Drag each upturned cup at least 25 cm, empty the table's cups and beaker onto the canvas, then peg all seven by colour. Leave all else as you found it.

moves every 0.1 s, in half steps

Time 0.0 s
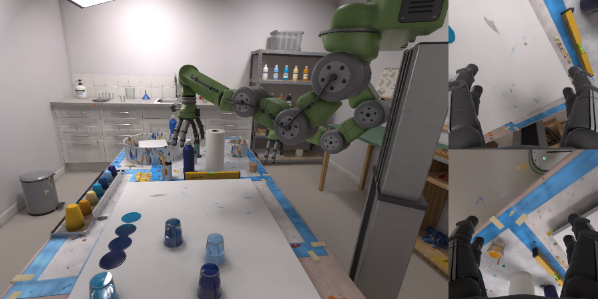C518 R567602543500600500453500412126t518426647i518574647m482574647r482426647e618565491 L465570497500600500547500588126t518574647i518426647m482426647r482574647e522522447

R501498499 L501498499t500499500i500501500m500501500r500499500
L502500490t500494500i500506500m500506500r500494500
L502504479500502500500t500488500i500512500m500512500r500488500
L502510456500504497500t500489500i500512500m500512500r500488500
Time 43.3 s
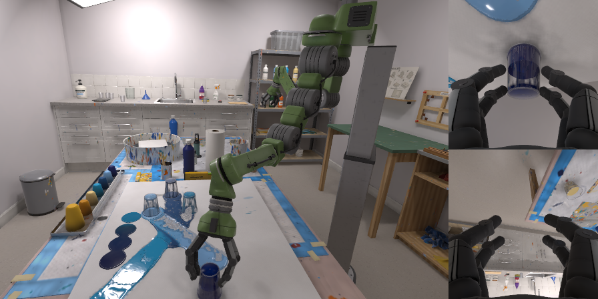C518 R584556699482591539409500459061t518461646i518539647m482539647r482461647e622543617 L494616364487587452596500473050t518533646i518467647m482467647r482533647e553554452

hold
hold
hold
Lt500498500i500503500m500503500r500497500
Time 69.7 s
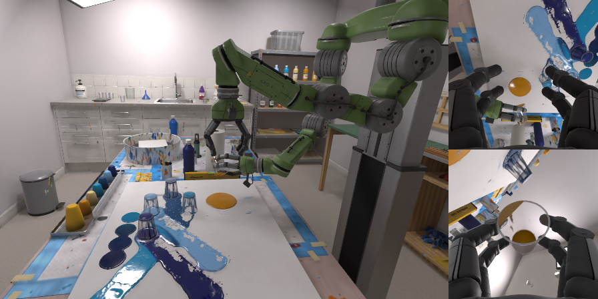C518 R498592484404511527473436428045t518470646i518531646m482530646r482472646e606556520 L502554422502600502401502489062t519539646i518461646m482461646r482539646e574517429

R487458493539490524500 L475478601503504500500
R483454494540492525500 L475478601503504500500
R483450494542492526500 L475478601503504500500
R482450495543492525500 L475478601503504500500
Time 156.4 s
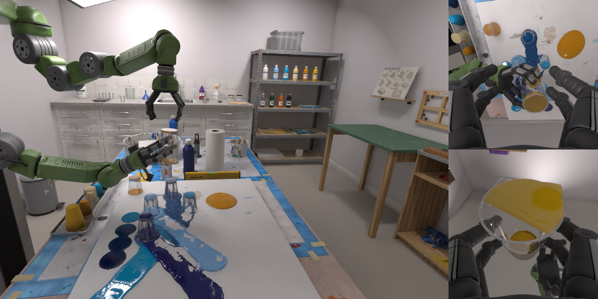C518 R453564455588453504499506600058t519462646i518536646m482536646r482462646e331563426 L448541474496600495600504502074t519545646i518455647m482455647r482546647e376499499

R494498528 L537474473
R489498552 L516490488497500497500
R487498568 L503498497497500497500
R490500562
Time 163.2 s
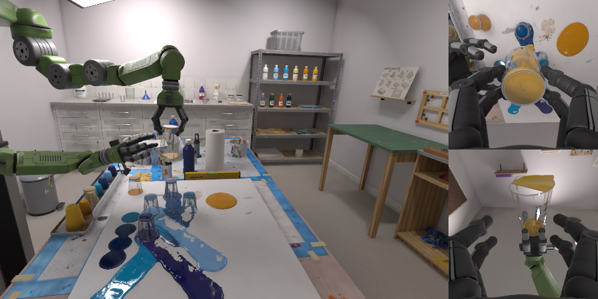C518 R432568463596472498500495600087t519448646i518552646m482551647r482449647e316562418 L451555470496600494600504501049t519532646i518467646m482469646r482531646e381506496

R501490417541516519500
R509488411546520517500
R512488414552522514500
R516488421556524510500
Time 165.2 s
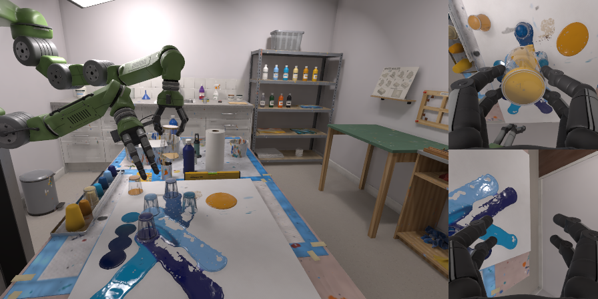C518 R450562400547567443506433426087t519448646i518552646m482551647r482449647e346546425 L451555470497600494600503501049t519532646i518467646m482469646r482531646e380506496

R496502476536562494500 L493500501
R496502476535562497500 L486504497
R496502476535560497500 L473512489501498499500
R495500474536560494500 L451526475501496499500
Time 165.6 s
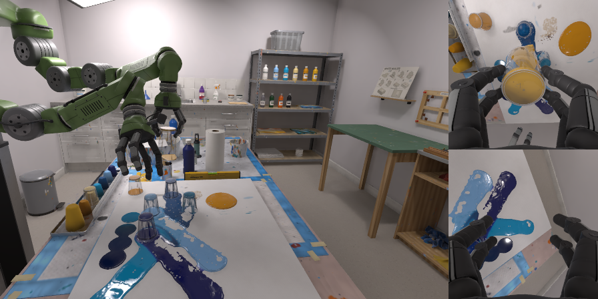C518 R449563394525580446469454417087t519448646i518552646m482551647r482449647e359540424 L448557468497600494600503502049t519532646i518467646m482469646r482531646e379509495

R494502473536560494500 L430542464504496499500
R492502474536560494500 L416550458504494499500
R492502474536560494500 L412552454504494499500
R495502474536562494500 L411556453503494500500
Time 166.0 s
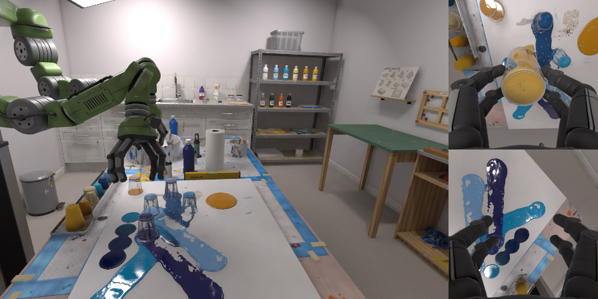C518 R448565389508592461433476430087t519448646i518552646m482551647r482449647e369533419 L432567459499600497600501506049t519532646i518467646m482469646r482531646e366523492

R495502474537560495500 L411556453503494500500
R494504473537560495500 L412556454503494500500
R494504473536560494500 L412554454503494500500
R494502473533558494500 L415552457503494500500
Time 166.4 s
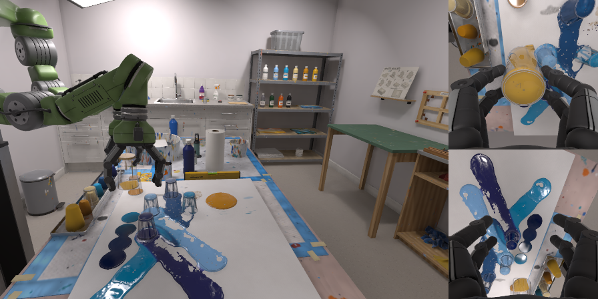C518 R447566384499599484408493461087t519448646i518552646m482551647r482449647e375528410 L414579449500600499599500510049t519532646i518467646m482469646r482531646e353536490

R493502476531554495500e511484456 L423548460503494500500
R492502483524540496500e504482466 L441536470503496500500
R495500489516526496500e501490477 L462522484
R497500497507512499500e502498490 L482510495
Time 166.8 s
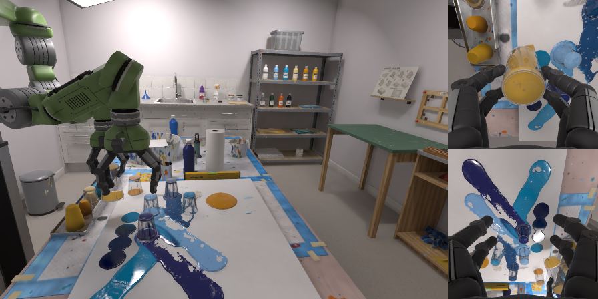C518 R446567381500600500401500486087t519448646i518552646m482551647r482449647e376526404 L404586443500600501599500513049t519532646i518467646m482469646r482531646e345542489

L494502500
L499498501
R497498503499500499500
hold
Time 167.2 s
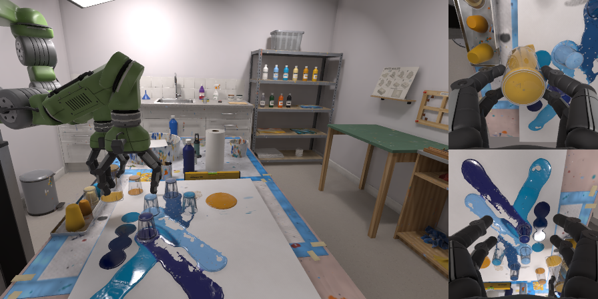C518 R447567381500600500401500487087t519448646i518552646m482551647r482449647e376526403 L404586443500600500599500513049t519532646i518467646m482469646r482531646e344543489

R496496501
hold
hold
hold
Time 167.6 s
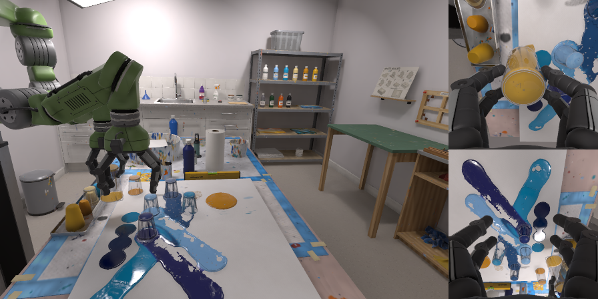C518 R446567381500600500401500487087t519448646i518552646m482551647r482449647e376526403 L404586443500600500599500513049t519532646i518467646m482469646r482531646e344543489

R496496504
R496496504
hold
hold
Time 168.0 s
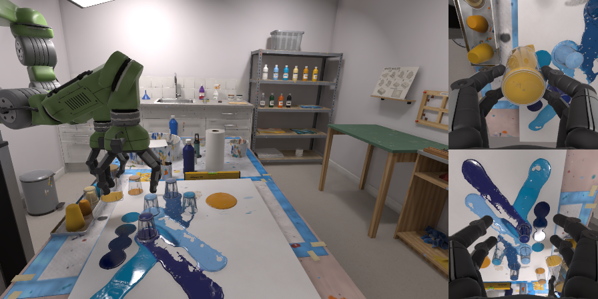C518 R446567381500600500401500486087t519448646i518552646m482551647r482449647e375526403 L404586443500600500599500513049t519532646i518467646m482469646r482531646e344543489

L484498501
L468500498
L439504494
L417504491
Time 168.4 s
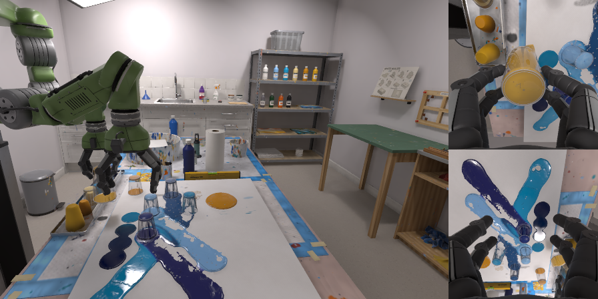C518 R446567381500600500401500486087t519448646i518552646m482551647r482449647e375526403 L396587442500600500599500513049t519532646i518467646m482469646r482531646e340544490

L398506489
L394506488
L401512489
Re503502500 L415518490499500501500e454512522
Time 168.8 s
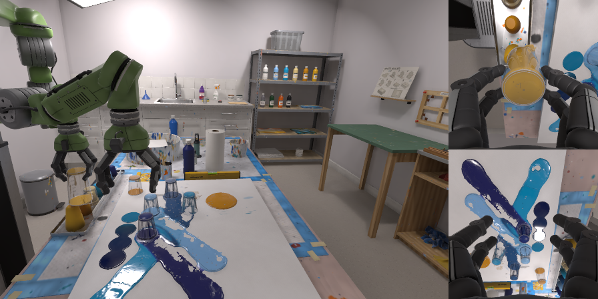C518 R446566381500600500401500486087t519448646i518552646m482551647r482449647e375526403 L375589439501600500599499513049t519532646i518467646m482469646r482531646e328549494

L442532494e467516518
L468546498e480518514
L484556501
L494558500
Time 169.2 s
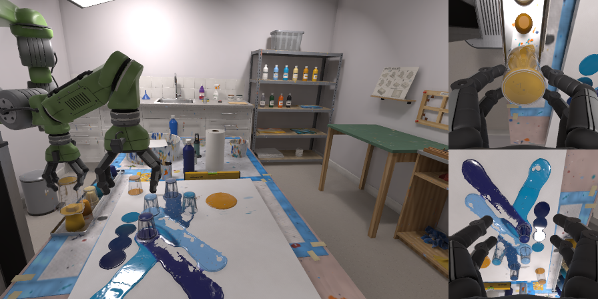C518 R446567381500600500401500487087t519448646i518552646m482551647r482449647e376526403 L369599438500600500599500513049t519532646i518467646m482469646r482531646e323553497

L497560500
L499558501
L497550503
L497540503
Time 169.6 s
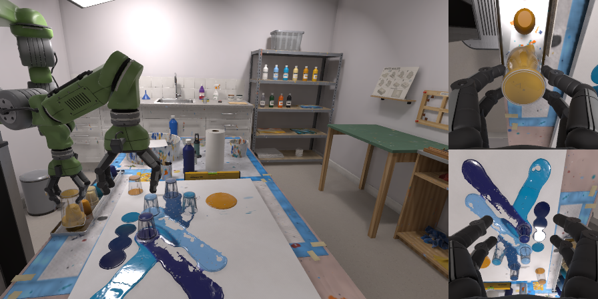C518 R446567381500600500401500486087t519448646i518552646m482551647r482449647e376526403 L369610438500600500599500513049t519532646i518467646m482469646r482531646e322558498

L499526501
L499514501
L499506501
hold
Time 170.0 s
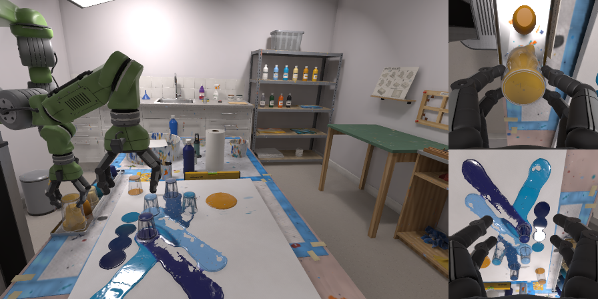C518 R446567381500600500401500486087t519448646i518552646m482551647r482449647e376526403 L369613438500600500599500513049t519532646i518467646m482469646r482531646e322559499

hold
hold
hold
hold
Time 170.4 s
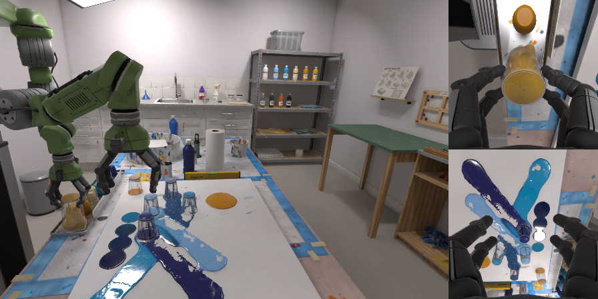C518 R446567381500600500401500486087t519448646i518552646m482551647r482449647e376526403 L369613438500600500599500513049t519532646i518467646m482469646r482531646e322559499

hold
hold
Lt500495499i501507499m501507499r501493499
Lt500499500i500501500m500501500r500499500
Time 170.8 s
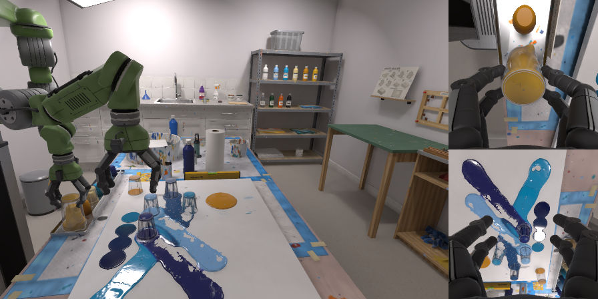C518 R446567381500600500401500486087t519448646i518552646m482551647r482449647e376526403 L369613438500600500599500513049t519532646i518467646m482469647r482532646e322559499

Lt500501500i500499500m500499500r500501500
L497496503t500502500i500499500m500499500r500501500
L497484503t500502500i500498500m500498500r500502500
L500468503t500503500i500498500m500498500r500502500
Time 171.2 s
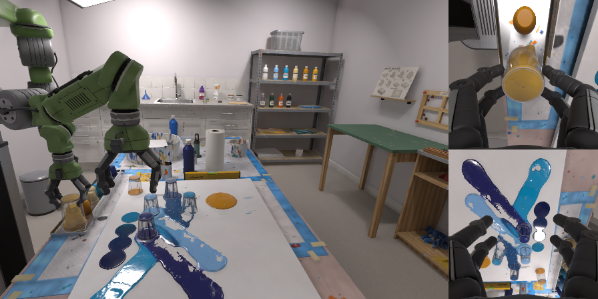C518 R446567381500600500401500486087t519448646i518552646m482551647r482449647e376526403 L369611438500600499599500513054t519535646i518465647m482466647r482534647e321559499

L505452511t500508500i500492500m500491500r500508500
L514444523t500510500i500489500m500488500r500512500
L533456549i500491500
L551476570
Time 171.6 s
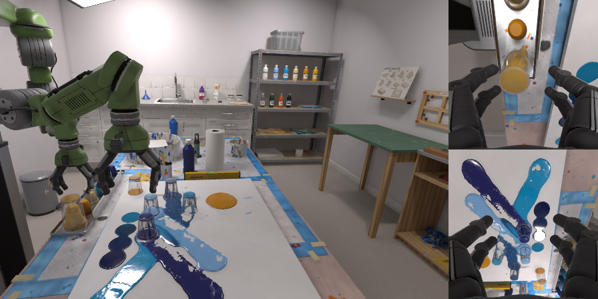C518 R446567381500600500401500486087t519448646i518552646m482551647r482449647e376526403 L374602445500600499599500513073t519544646i518455647m482455647r482544647e322556500

L562492588t500502500
L564494591
L566496592501498499500
L566496592
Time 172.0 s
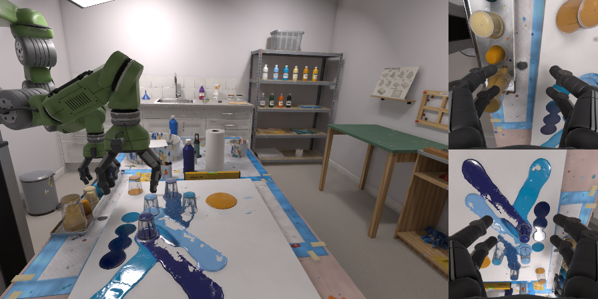C518 R446567381500600500401500486087t519448646i518552646m482551647r482449647e376526403 L388601463500600499599500514075t519546646i518454647m482454647r482546647e325555505

L566496592
L566494592
L563494586
L556496579
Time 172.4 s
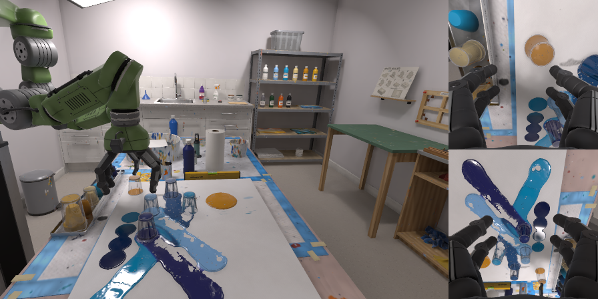C518 R446567381500600500401500486087t519448646i518552646m482551647r482449647e376526403 L402600482500600499599500514076t519546646i518454647m482454647r482546647e330553509

L540498559
L523498539
L509498519
hold
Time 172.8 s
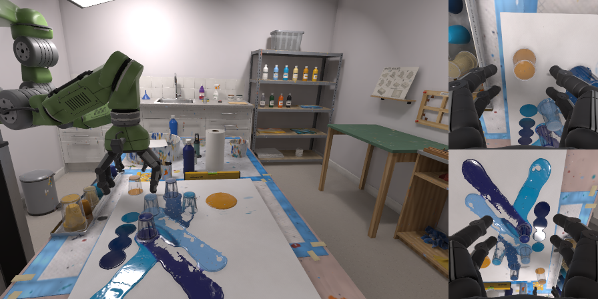C518 R446567381500600500401500486087t519448646i518552646m482551647r482449647e376526403 L407600488500600499599500514076t519546646i518454647m482454647r482546647e334552510

L499498501
hold
L499500501t500497500i500503500m500502500r500497500
L499506501t500491500i500508500m500508500r500492500
L499516501t500488500i500512500m500512500r500488500
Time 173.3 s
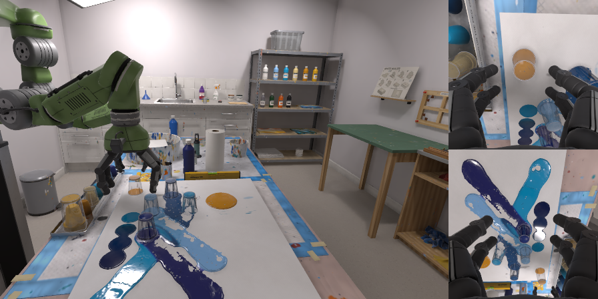C518 R446567381500600500401500486087t519448646i518552646m482551647r482449647e376526403 L407601488500600500599500514070t519542646i518457647m482456647r482543647e334552510

L499532501t500498500i500503500m500503500r500496500
L500546500t500494499i500509499m500509499r500491499
L500554500500500500500t500497500i500504500m500504500r500497500
L500552500i500505500m500505500r500496500
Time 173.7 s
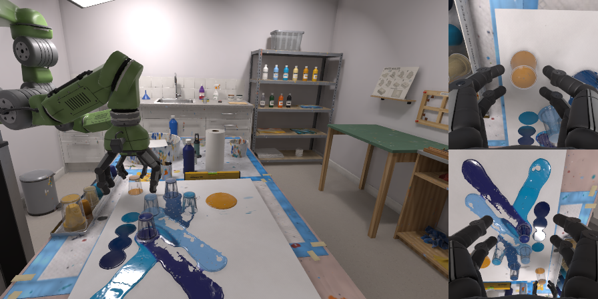C518 R446567381500600500401500486087t519448646i518552646m482551647r482449647e376526403 L407610488500600500599500514052t519534646i518466646m482466646r482534646e333555510

L501540501i500500501m500501500r500500501
L499526501
Li500499500m500499500
hold
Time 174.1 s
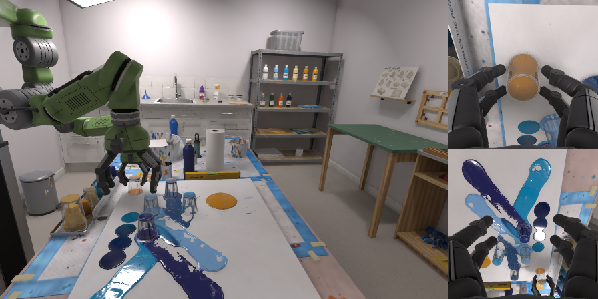C518 R446567381500600500401500486087t519448646i518552646m482551647r482449647e376526403 L407616488500600500599500514051t519533646i518466647m482467647r482534647e333557510

L499498501
hold
Lt500497500i500503500m500503500r500496500
Lt500495500i500505500m500505500r500494499
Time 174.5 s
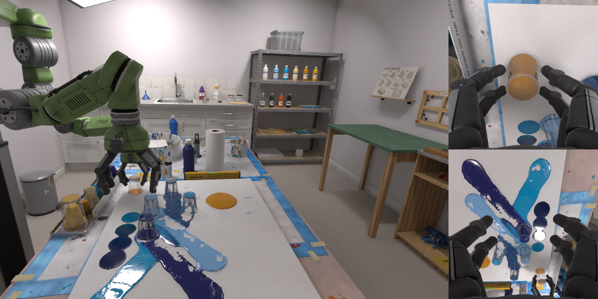C518 R446567381500600500401500486087t519448646i518552646m482551647r482449647e376526403 L408616488500600500599500514050t519533646i518467647m482467647r482533647e333557510

Li500505500m500505500
Lt500495500i500505500m500505500r500494500
Lt500495500i500505500m500505500
Lt500495500i500505500m500505500r500495500
